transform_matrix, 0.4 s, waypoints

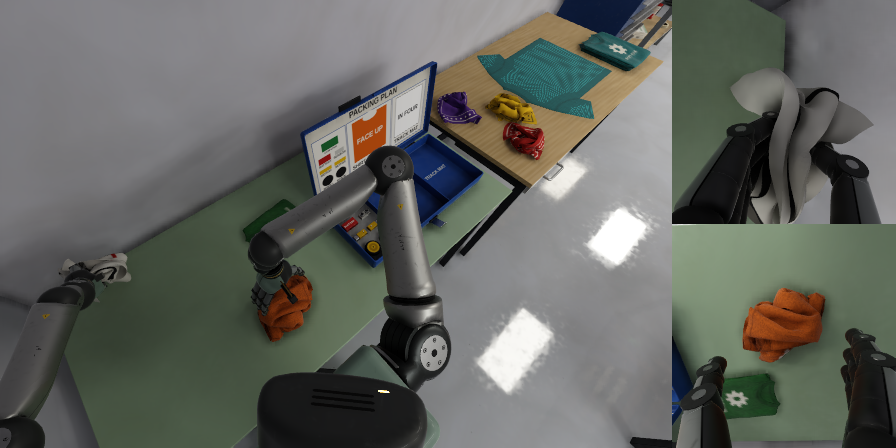R 418 -123 211, -1 -1 -100, -2 100 -1, 126, tips 0 -75 145, 23 74 147, 0 74 147, -23 74 147. L 846 296 156, 69 10 -72, 72 -4 69, 6, tips 0 19 144, 23 3 145, 0 -4 147, -23 -2 146. Base. Camera 107 -30 1053, 38 -36 -85, -66 -75 3
right matrix: -1.000 -0.021 -0.007 0.418 -0.021 1.000 -0.009 -0.123 0.008 -0.009 -1.000 0.211; gripper: 0.126; thumb: 0.000 -0.075 0.145; index: 0.023 0.074 0.147; middle: 0.000 0.074 0.147; ring: -0.023 0.074 0.147
left matrix: -0.036 0.723 0.690 0.846 0.994 -0.043 0.098 0.296 0.101 0.690 -0.717 0.156; gripper: 0.006; thumb: 0.000 0.019 0.144; index: 0.023 0.003 0.145; middle: 0.000 -0.004 0.147; ring: -0.023 -0.002 0.146
base: 0.000 0.000 0.000

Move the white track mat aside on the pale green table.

right matrix: -1.000 -0.021 -0.007 0.418 -0.021 1.000 -0.009 -0.123 0.008 -0.008 -1.000 0.211
left matrix: -0.036 0.724 0.689 0.847 0.994 -0.043 0.097 0.296 0.100 0.689 -0.718 0.145; gripper: 0.000; thumb: 0.000 -0.001 0.136; index: 0.023 0.011 0.141; middle: 0.000 0.010 0.141; ring: -0.023 0.006 0.141
